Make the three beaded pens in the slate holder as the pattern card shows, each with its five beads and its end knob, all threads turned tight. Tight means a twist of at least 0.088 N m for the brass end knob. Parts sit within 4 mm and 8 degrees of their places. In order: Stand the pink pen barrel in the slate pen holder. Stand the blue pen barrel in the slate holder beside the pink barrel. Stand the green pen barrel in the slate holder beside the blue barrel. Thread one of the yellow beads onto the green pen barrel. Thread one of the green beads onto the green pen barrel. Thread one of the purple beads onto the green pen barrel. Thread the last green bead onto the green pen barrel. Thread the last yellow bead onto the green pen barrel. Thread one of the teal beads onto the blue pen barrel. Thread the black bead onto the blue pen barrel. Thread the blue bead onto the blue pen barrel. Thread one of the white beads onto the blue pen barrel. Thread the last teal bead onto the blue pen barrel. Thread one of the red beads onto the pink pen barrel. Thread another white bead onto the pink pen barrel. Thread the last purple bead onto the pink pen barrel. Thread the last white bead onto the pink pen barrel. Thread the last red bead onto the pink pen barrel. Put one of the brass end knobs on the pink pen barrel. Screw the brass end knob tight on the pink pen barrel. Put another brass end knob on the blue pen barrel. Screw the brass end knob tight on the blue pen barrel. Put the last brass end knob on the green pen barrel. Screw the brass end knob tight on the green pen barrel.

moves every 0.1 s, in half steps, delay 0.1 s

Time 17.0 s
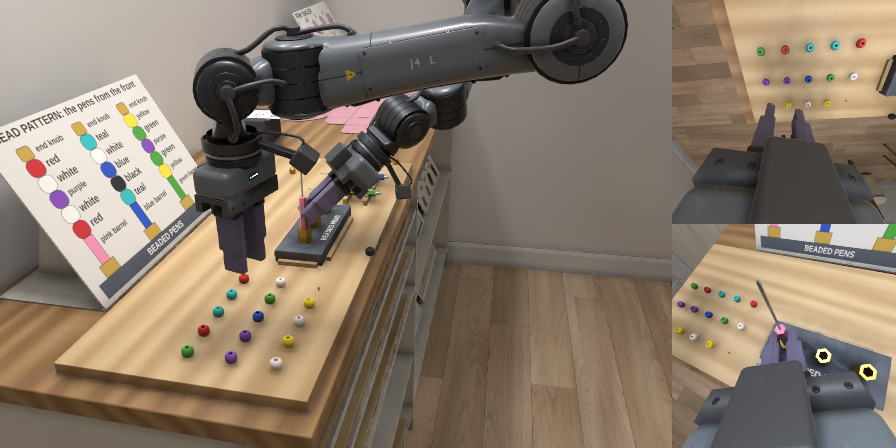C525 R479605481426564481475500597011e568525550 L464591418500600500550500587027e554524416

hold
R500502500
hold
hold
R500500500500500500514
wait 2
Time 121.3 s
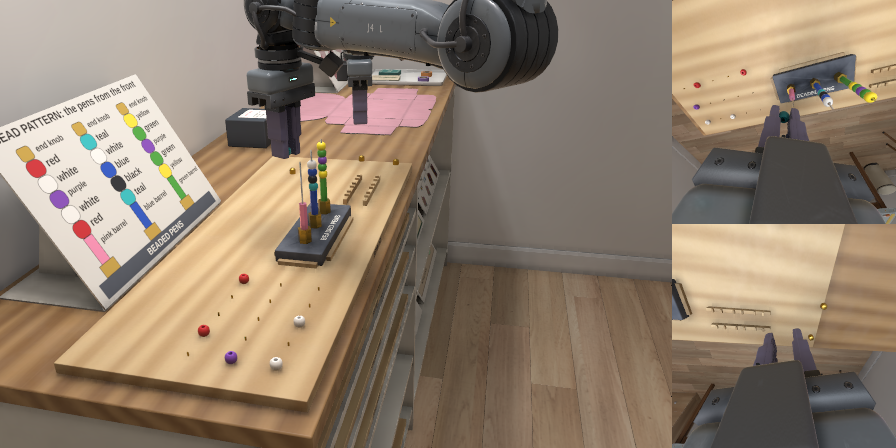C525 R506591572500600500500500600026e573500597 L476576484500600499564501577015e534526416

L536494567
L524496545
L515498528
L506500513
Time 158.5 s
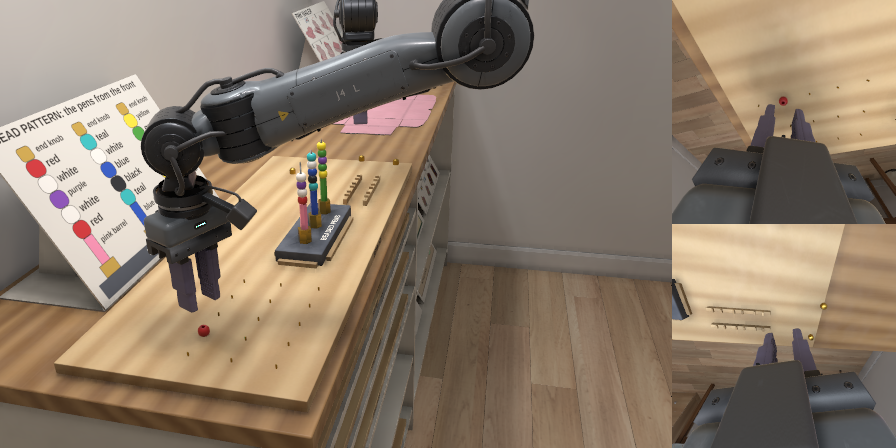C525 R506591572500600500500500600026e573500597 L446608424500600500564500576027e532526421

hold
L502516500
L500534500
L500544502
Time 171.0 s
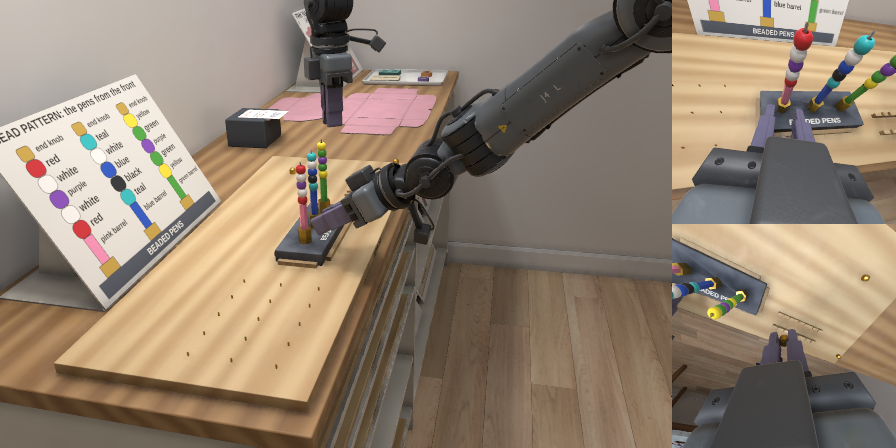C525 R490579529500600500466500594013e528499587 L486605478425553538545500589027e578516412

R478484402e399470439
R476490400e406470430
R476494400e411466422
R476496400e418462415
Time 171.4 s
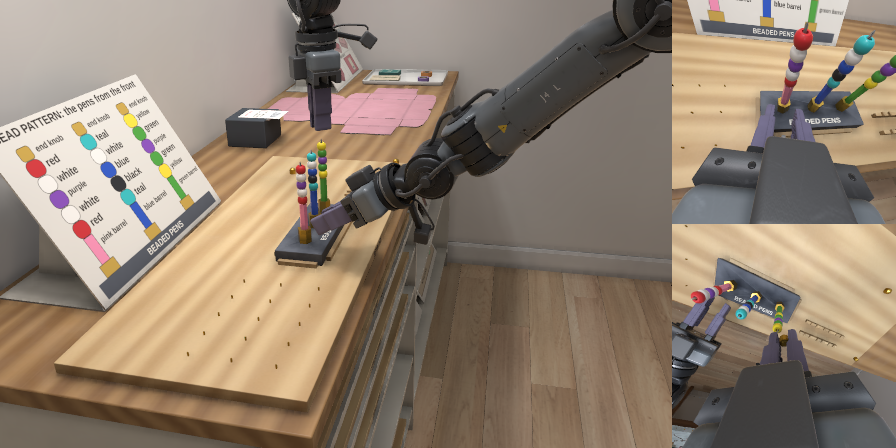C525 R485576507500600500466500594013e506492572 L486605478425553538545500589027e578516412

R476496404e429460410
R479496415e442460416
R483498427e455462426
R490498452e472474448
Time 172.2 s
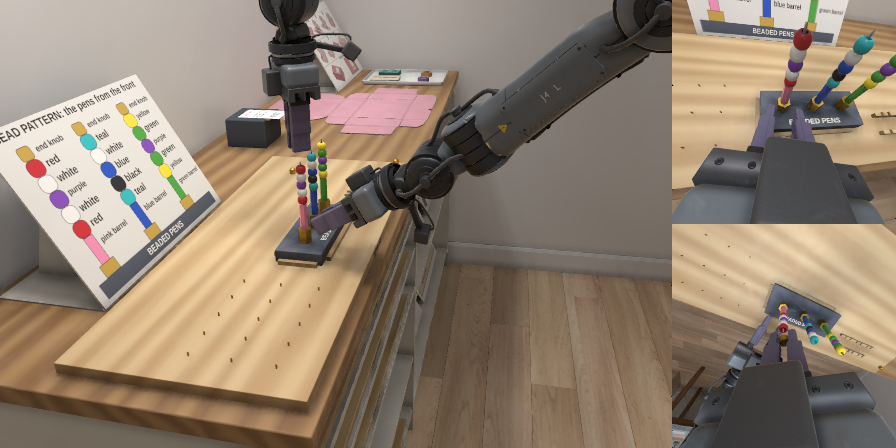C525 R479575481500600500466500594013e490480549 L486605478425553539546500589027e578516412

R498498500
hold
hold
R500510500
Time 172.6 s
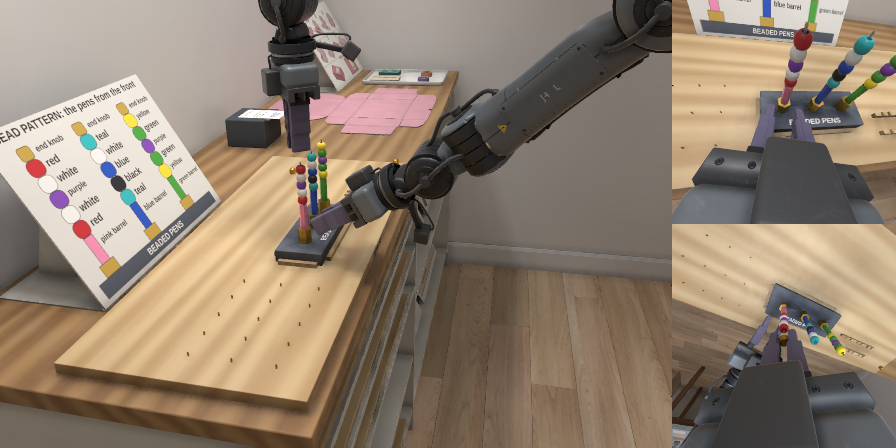C525 R478575481500600500466501594013e490479549 L486605478425553539546500589027e578516412

R500520500
R502522500
R500518500
R500514498
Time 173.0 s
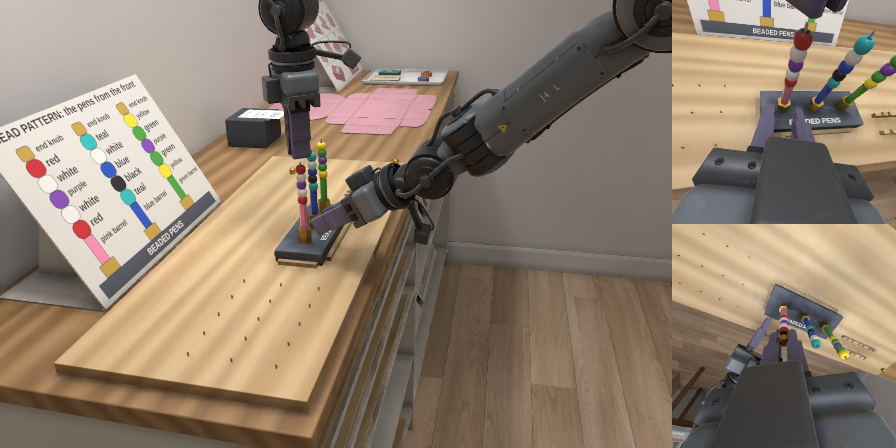C525 R479579482500600500466500594013e491481548 L486605478425553539546500589027e578516412

R500510500
hold
hold
R500500500
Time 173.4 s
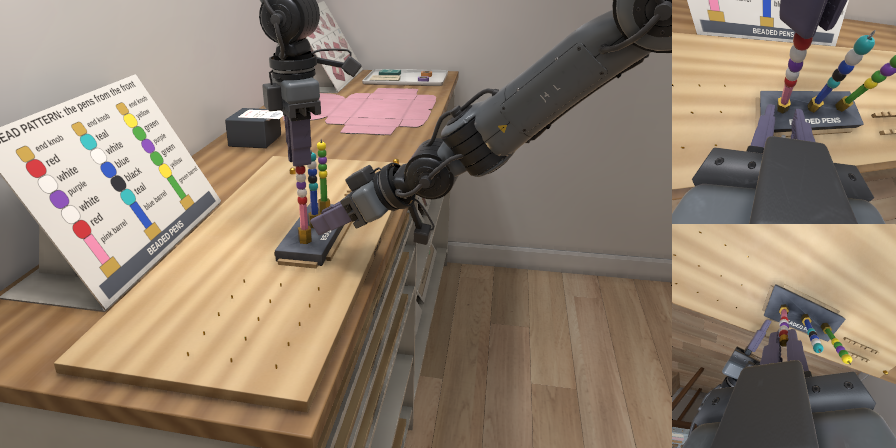C525 R479581481500600500466501594013e491482548 L486605478425553539546500589027e578516412

hold
hold
R500504500500500500490
R500508500500504500500 L498500502
R500506498500526500500 L487500506500496500500
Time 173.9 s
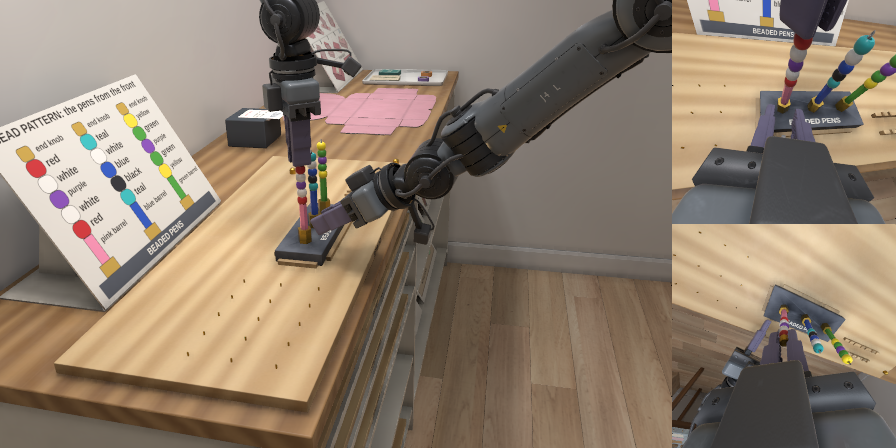C525 R478581482500600500467500594013e491483548 L486605478425553539546500589027e577516412

R500504498500550500500 L474500511500492500500
R502504500500560500500e510516503 L468500516500490500500
R502504500500558500500 L466500516500488500500
R500504500500536500500 L472500513500490500500
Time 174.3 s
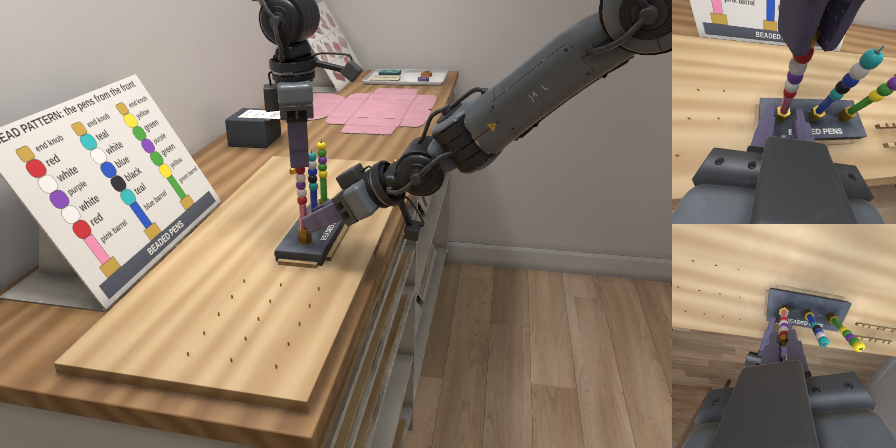C525 R478581481500600500502500600013e493486548 L480605481422553534540500592027e574518419

L483500508500494500500
L491500505
hold
hold
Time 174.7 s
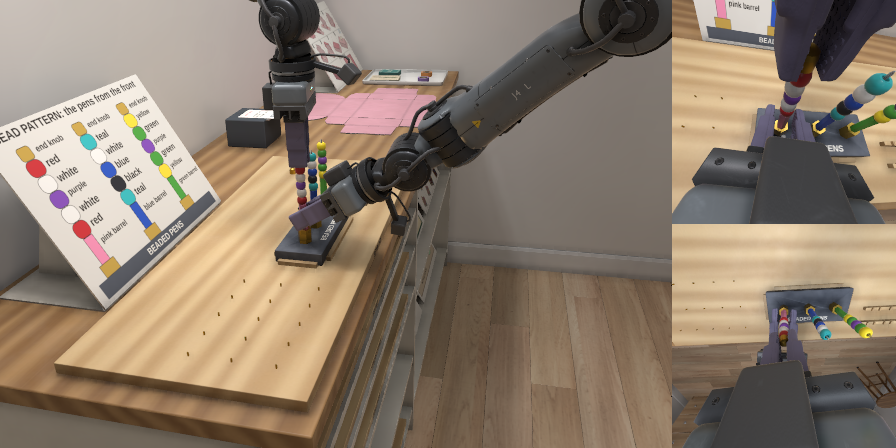C525 R478581481500600500512500599013e494486548 L476605483421553531536500593027e573518422

L500500498500500500473
hold
hold
hold
hold
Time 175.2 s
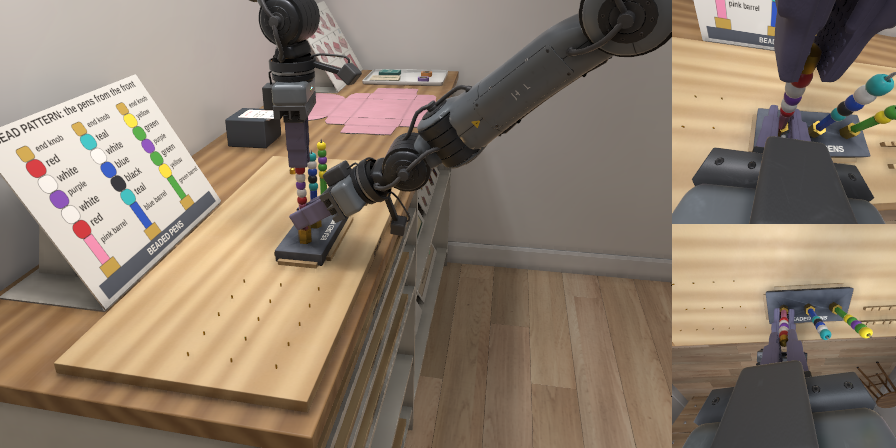C525 R478581481500600500512500599013e494486548 L476605482421553531536500593011e573518422

hold
hold
hold
R502504500500500500511
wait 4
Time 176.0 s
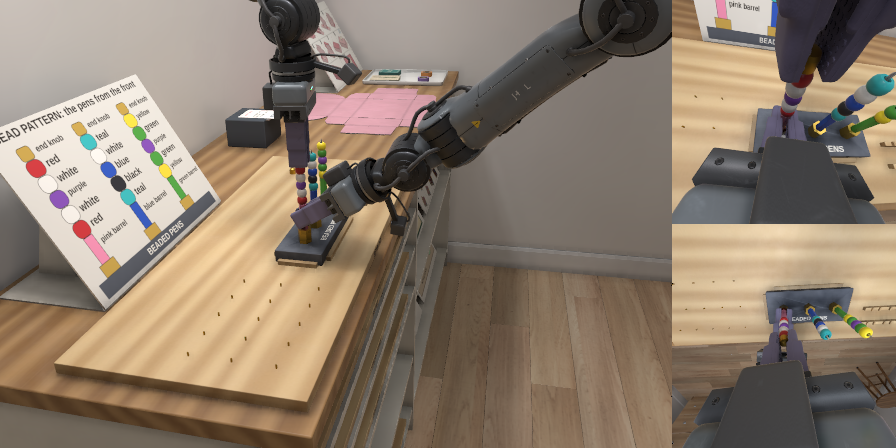C525 R479582481500600500512500599024e494486548 L476605482421553531536500593010e573518422

hold
R498498500500476500500
R500498500498434500500
R500500500498406500500
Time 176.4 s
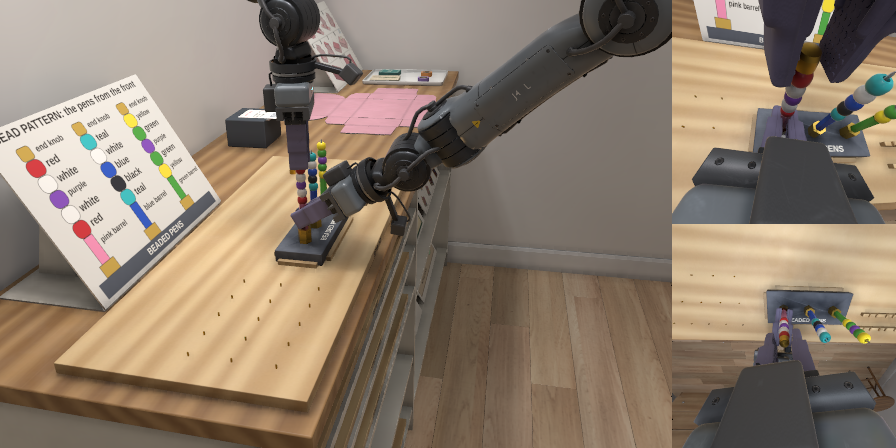C525 R479582481500600500488500599024e493485548 L476605482421553531536500593010e573518422

R500500500500398500500e477464489
R500498500500396500500
R500500500500396500500
R500500500500396500500e482464484
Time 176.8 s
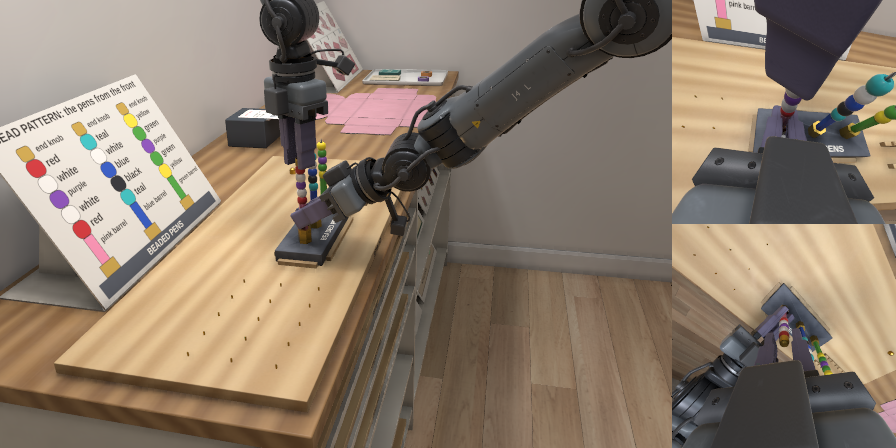C525 R479582481500600500421500561024e488477545 L476605482421553531536500593010e573518422

R500500500500396500500
R498500500500398500500e483460478
R500500500500398500500
R500498500500396500500
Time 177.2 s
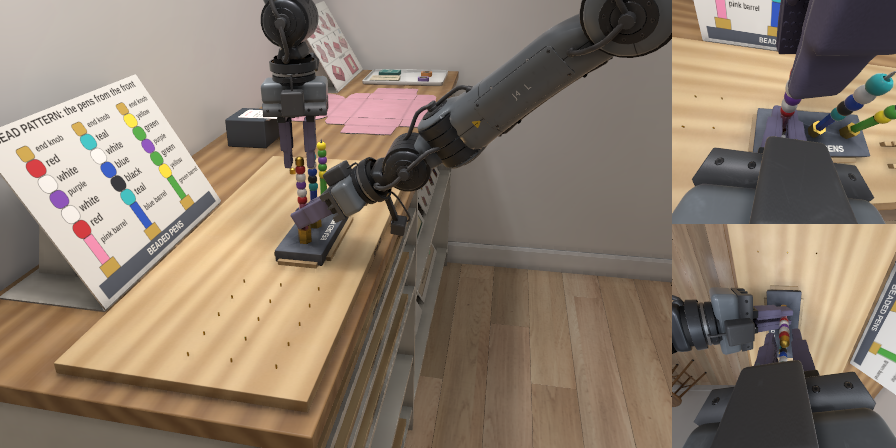C525 R478582481500600500401500485024e484469541 L476605482421553531536500593010e573518422

R500498500500396500500e493480489
R500500500500396500500e500496502
R500500502500398500500e500500502
R500500500500396500500e498494498
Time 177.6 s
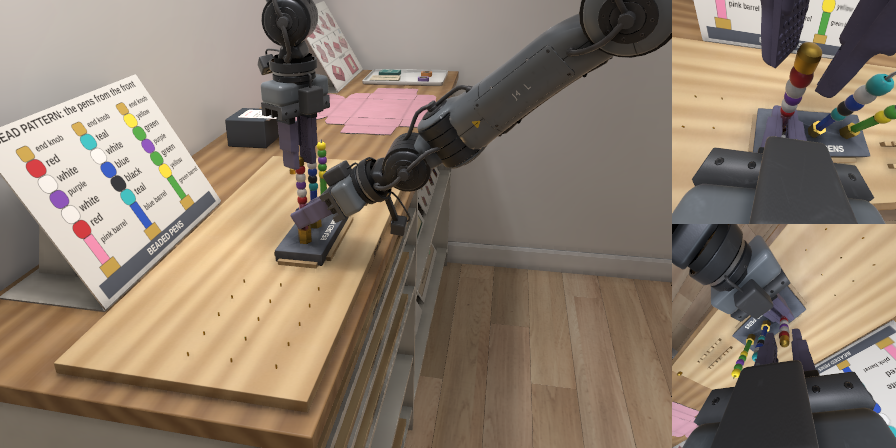C525 R479582482500600500442500419024e483466539 L476605482421553531536500593010e573518422

R500500498500396500500e500498500
R500500500500396500500e501504504
R500500502500396500500e501502506
R500500500500396500500e498494498
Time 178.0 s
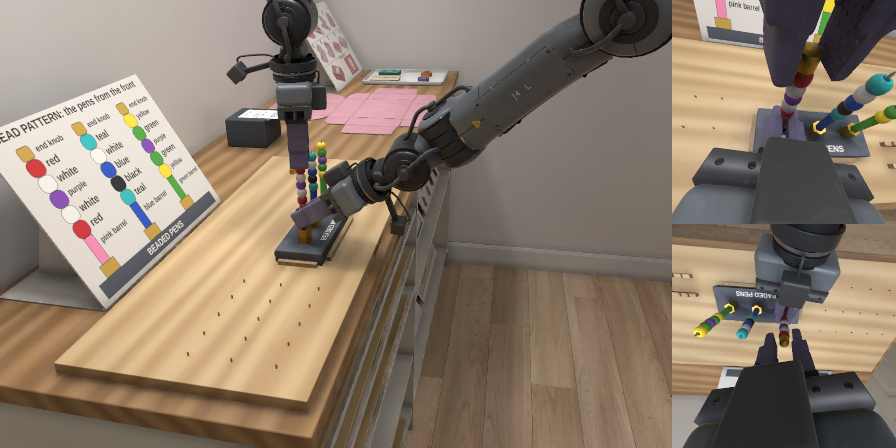C525 R478582482500600500519500402024e483466539 L476605482421553531536500593010e573518422

R500500498500398500500e498494498
R500500500500398500500e501502504
R500500502500396500500e501502504
R500500500500396500500e500498502
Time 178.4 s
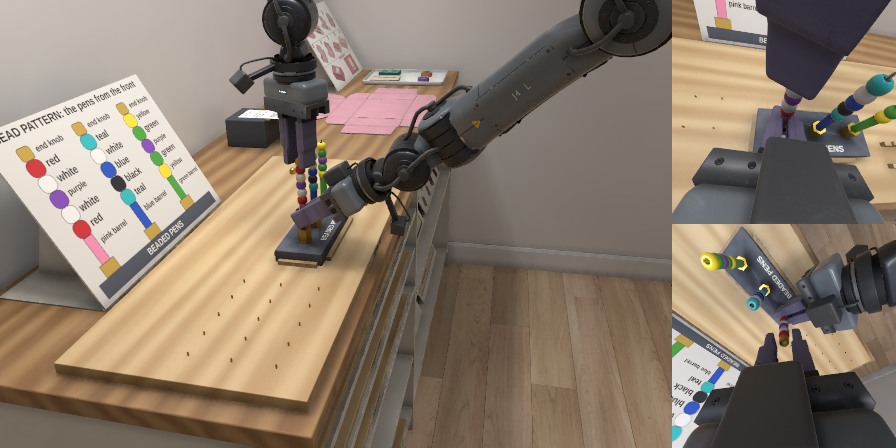C525 R478582482500600500584500445024e483466539 L476605482421553531536500593010e573518422

R500500498500396500500e500500502
R500500500500396500500e500502500
R500500500500396500500e500500502
R500500500500396500500e498494498
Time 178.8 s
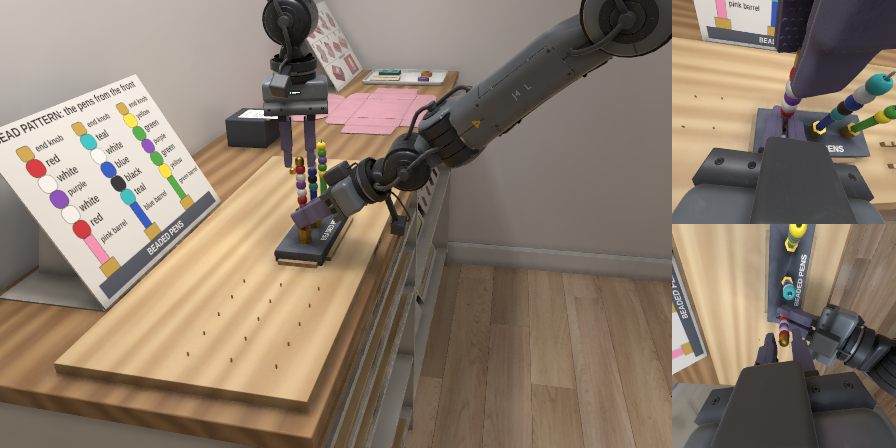C525 R478582481500600500597500522024e483466539 L476605482421553531536500593010e573518422

R500500500500396500500e500498500
R500498500500420500500
R500500500500464500500
hold
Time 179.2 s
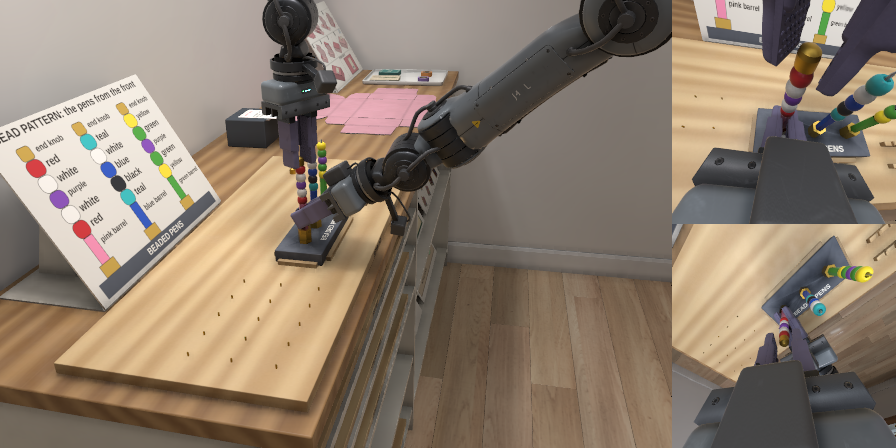C525 R478581481500600500570500571024e483464538 L476605482421553531536500593010e573518422

hold
R500500500500500500485
hold
hold
hold
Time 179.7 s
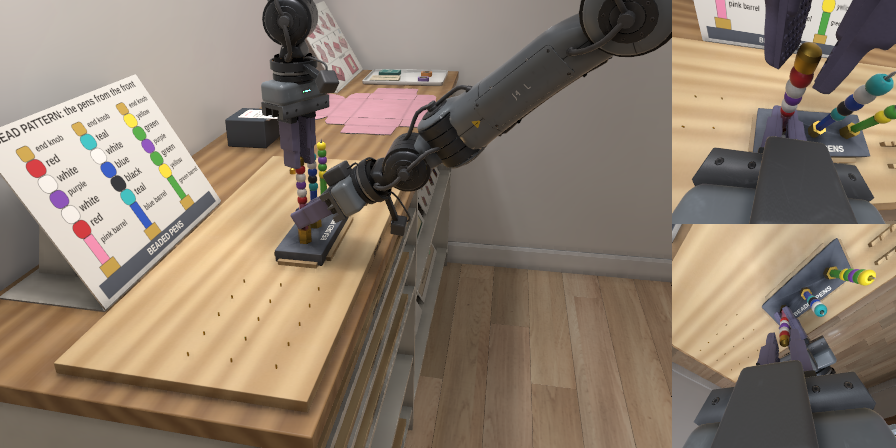C525 R478582481500600500570500571013e483464538 L476605482421553531536500593010e573518422

hold
hold
R500500500500524500495
R500500500500566500504
R500500500500594500500
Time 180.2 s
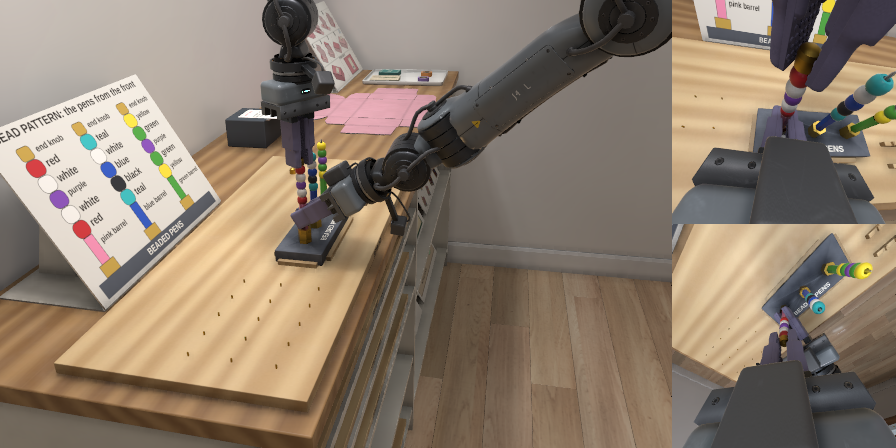C525 R478582481500600500585500553013e484467540 L476605482421553531536500593010e573518422

R500500500500604500500
R500500500498604500500
R500500500498604500500
R500500500500604500500
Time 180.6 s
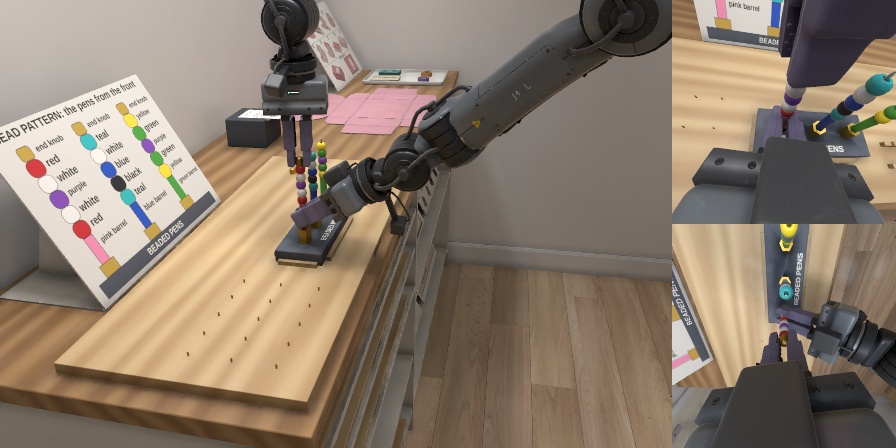C525 R478582481500600500597500475013e487475545 L476605482421553531536500593010e573518422

R500500498500602500500
R500500500500602500500
R500500500500604500500
R500500500500604500500
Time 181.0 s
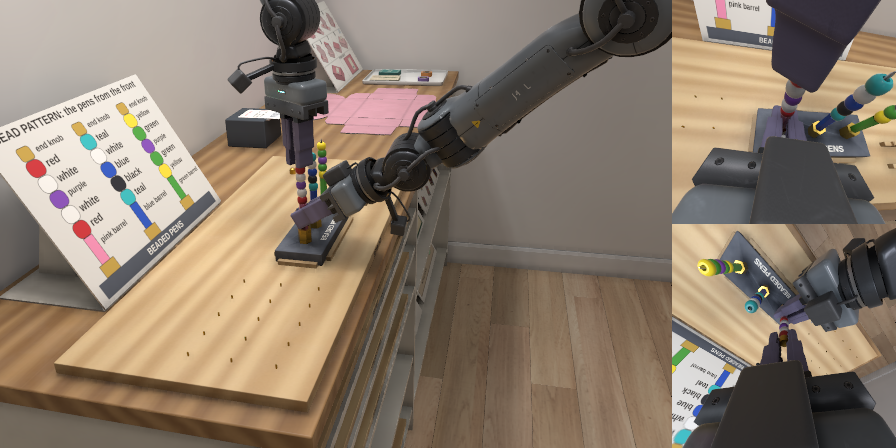C525 R478582481500600500549500413013e492483547 L476605482421553531536500593010e573518422

R500500500500604500500
R500500500500604500500e515524506
R500500500500604500500e508512503
R500500500500604500500e500500502
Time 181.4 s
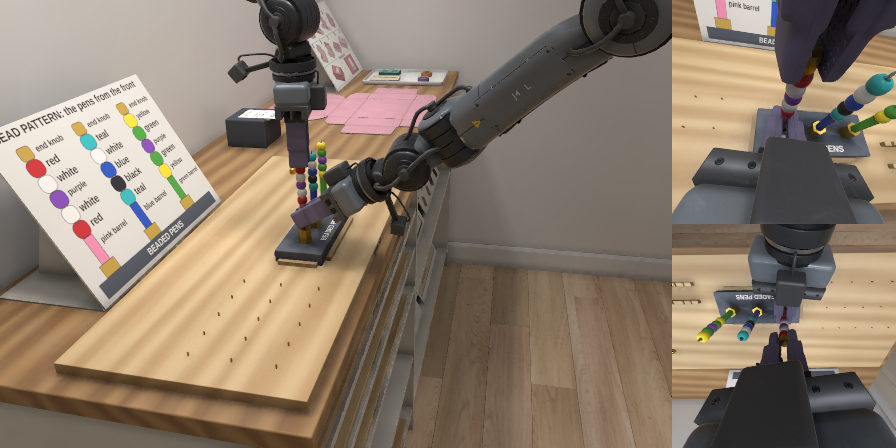C525 R478582481500600500471500404013e495488548 L476605482421553531536500593010e573518422

R500500500500604500500e502502502
R500500498500604502500e502502500
R500500498500602502500e496494499
R500500500500602500500e498498500
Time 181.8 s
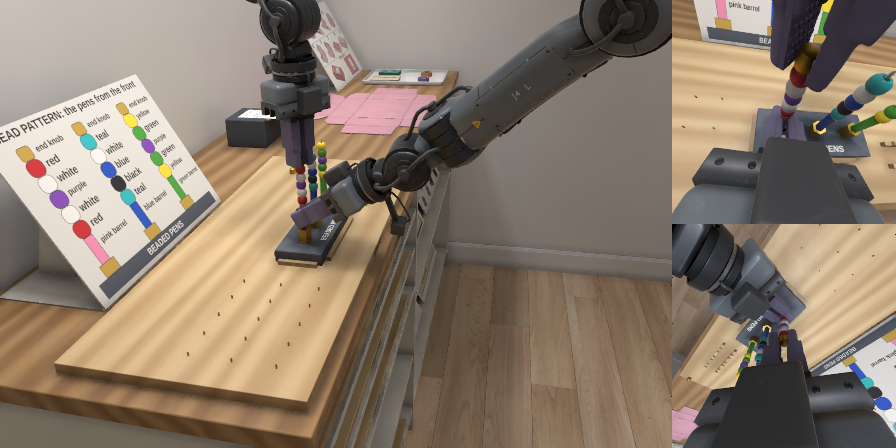C525 R478582481500600500411500454013e495488548 L476605482421553531536500593010e573518422

R500500500500604500500e500500500
R502500500500604500500e500500502
R500500500500604500500e502502502
R500500500500604500500e500498502
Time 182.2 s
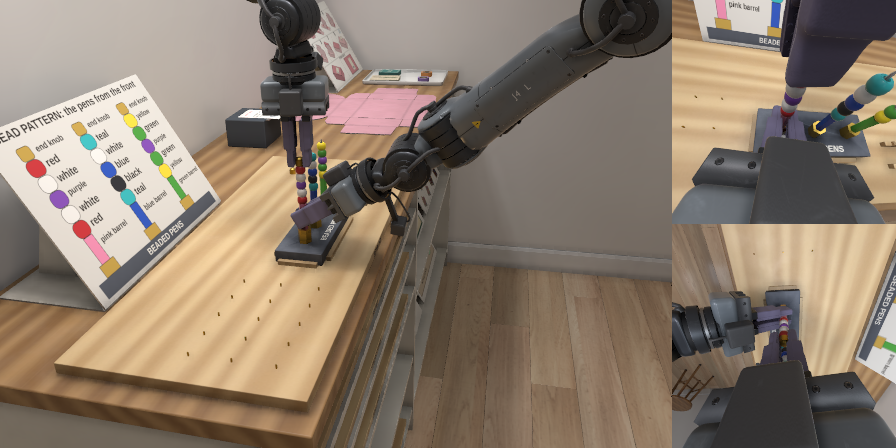C525 R479582481500600500405500532013e495488548 L476605482421553531536500593010e573518422

R500500500500604500500e502502502
R500500500500604500500e502502502
R500500500500604500500
R500500500500604500500e516520504
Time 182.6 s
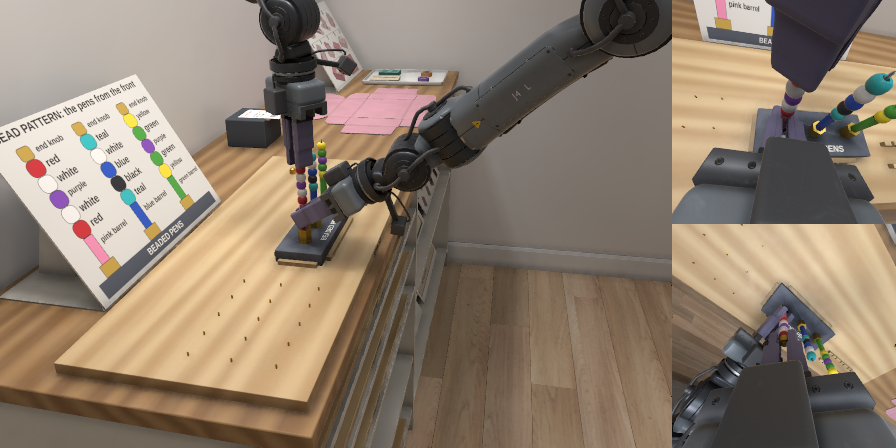C525 R478582481500600500457500590013e496490549 L476605482421553531536500593010e573518422

R500500500500604500500
R500500500500580500500
R500500500500536500500
R500500500500508502500
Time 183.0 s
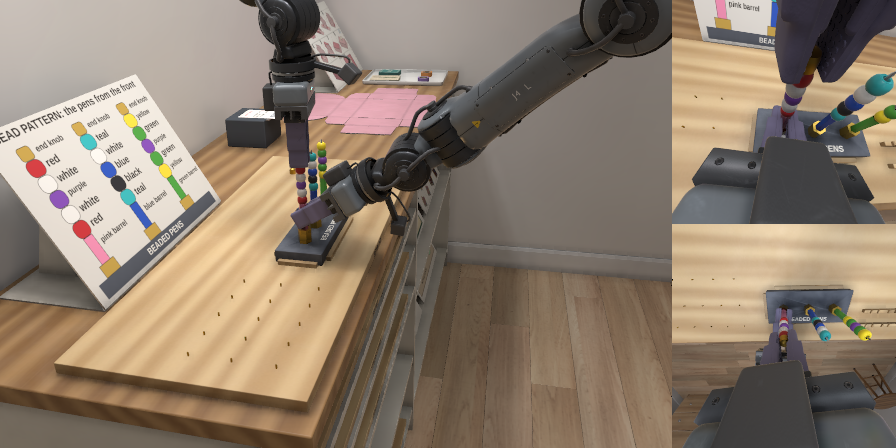C525 R479582481501600500512500599013e499494549 L476605482421553531536500593010e573518422

hold
hold
R500500500500500500511
hold
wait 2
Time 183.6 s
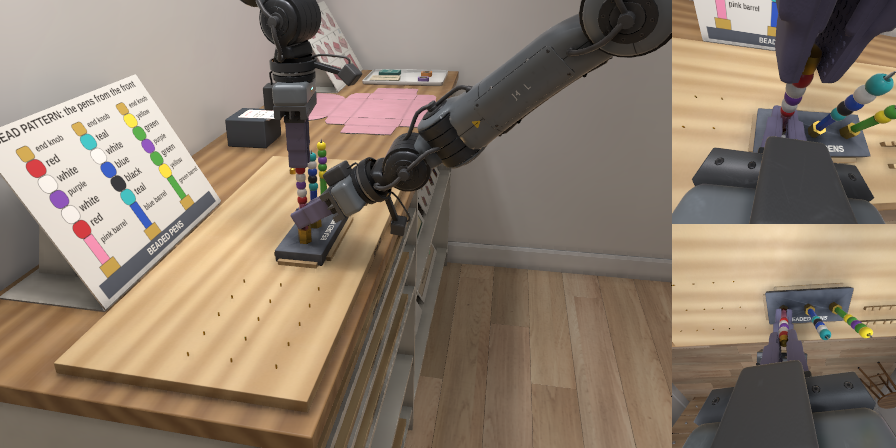C525 R478582481500600500513500599017e499494549 L476605482421553531536500593010e573518422

hold
hold
R500500498500476500500
R500500498500432500500
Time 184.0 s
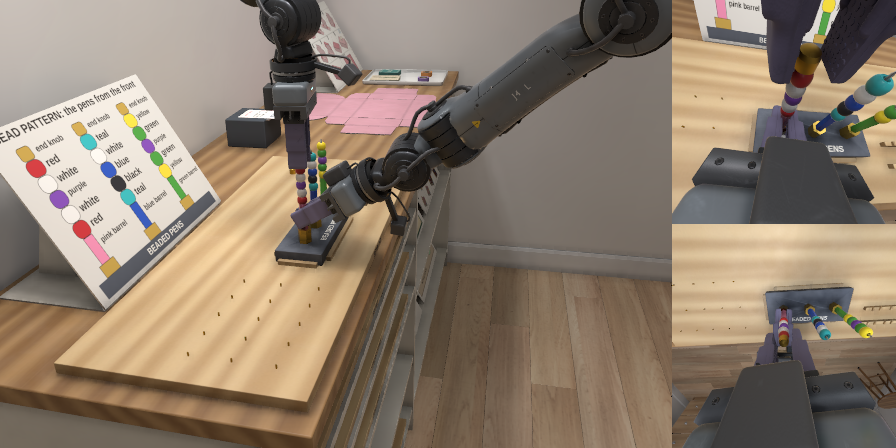C525 R478582481500600500505500600024e499493549 L476605482421553531536500593010e573518422

R500498500500404500500
R500498500500398500500e476466497
R500500500500396500500
R500500500500396500500
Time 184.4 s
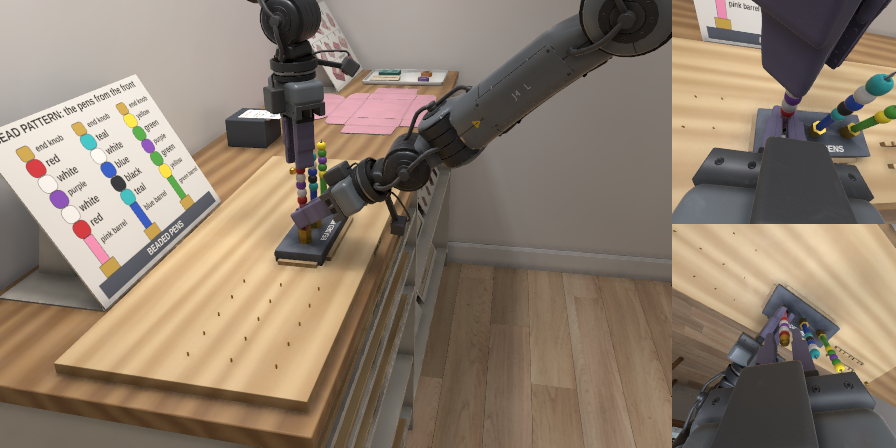C525 R478581481500600500434500575024e494487548 L476605482421553531536500593010e573518422

R502500500500398498500
R500500500500398500500e477466489
R500500500500396500500
R500500502500396500500
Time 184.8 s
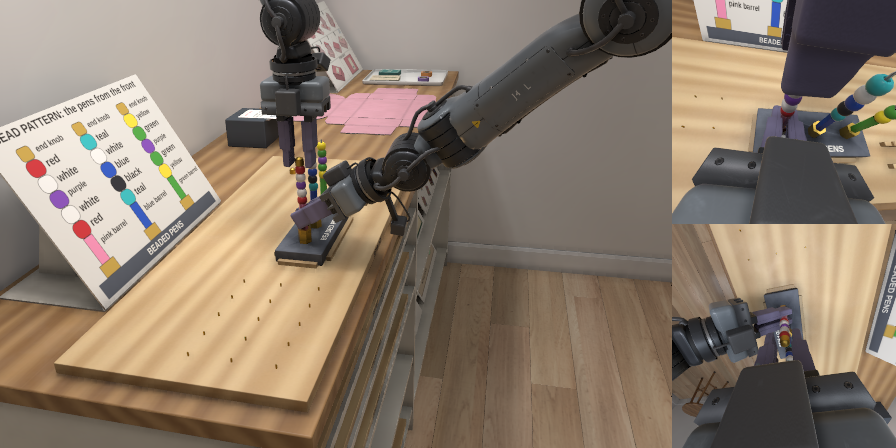C525 R479582481500600500400500505024e489480546 L476605482421553531536500593010e573518422

R500500500500396500500
R500500500500396500500e480458481
R500498500500396500500
R500498500500396500500
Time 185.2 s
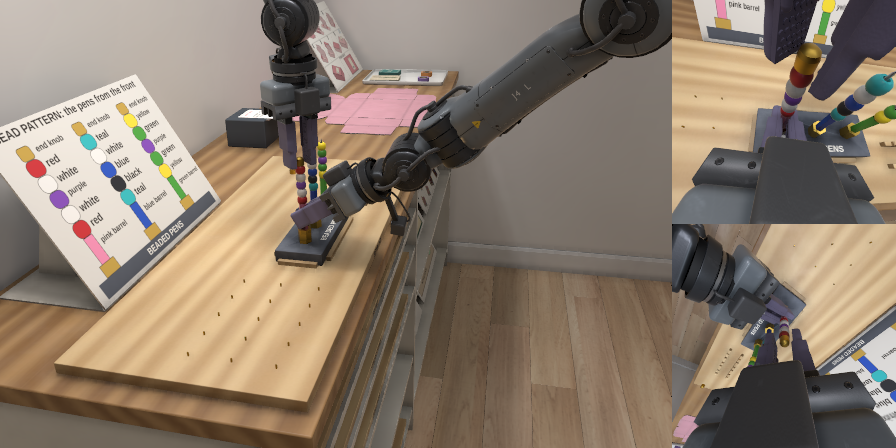C525 R478581481500600500427500431024e485471542 L476605482421553531536500593010e573518422

R502500500500398500500
R500500500500398500500e492478485
R498500500500396500500e497490494
R500500500500396500500e499496496
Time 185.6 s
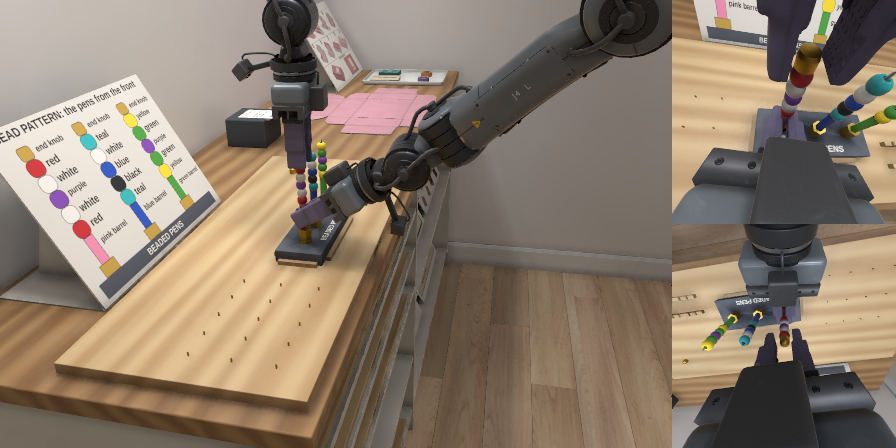C525 R478582481500600500499500400024e483466539 L476605482421553531536500593010e573518422

R500500500500396500500e500500500
R500500500500396500500e502504502
R500500500500396500500e500500500
R500500500500396500500e498496498
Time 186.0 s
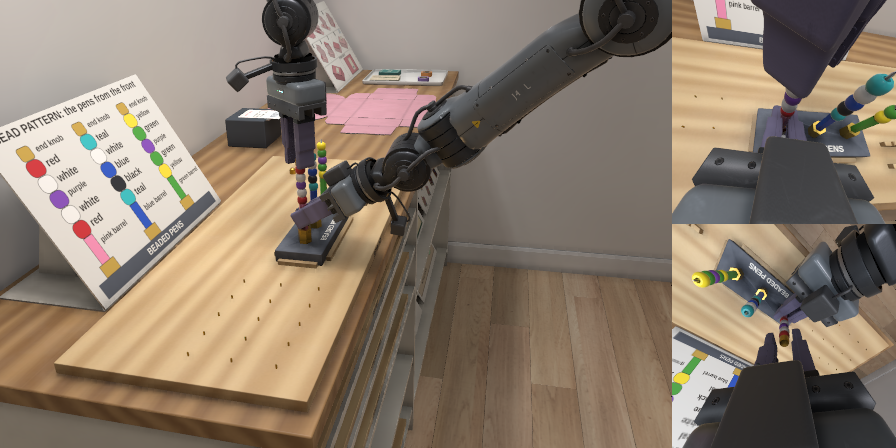C525 R478582481500600500571500430024e483466539 L476605482421553531536500593010e573518422

R500500500500396500500e500500502
R500500500500396500500e501504504
R500500500500398500500e500500500
R500500500500398500500e500498500
